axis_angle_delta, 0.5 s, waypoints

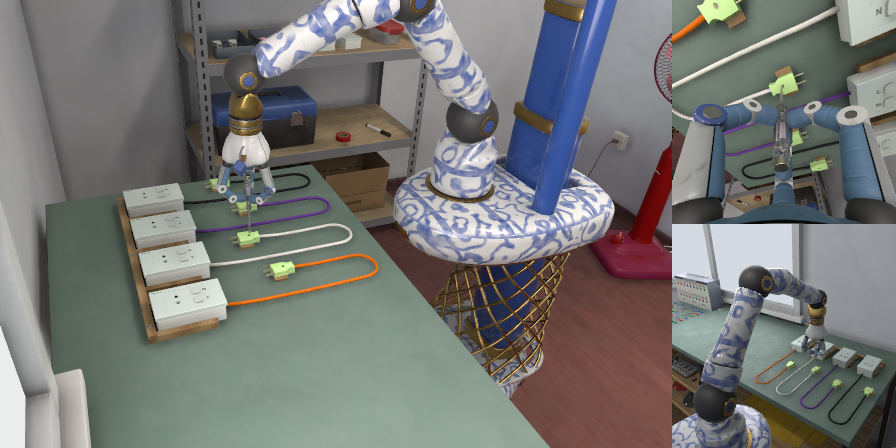R 571 3 98, 2 1 -100, 60 -80 0, 8, tips 0 -13 132, 8 6 131, -11 6 131. Base. Camera 831 964 686, -36 -76 -54, -92 40 5

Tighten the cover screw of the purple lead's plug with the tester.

position: -0.4 -1.3 1.5; rotation: 0.00 0.01 1.00 45.2; gripper: 0.0; thumb: 0.0 1.4 -1.0; index: -1.4 -1.0 -1.3; middle: 1.8 -1.3 -1.7
base: 0.0 0.0 0.0
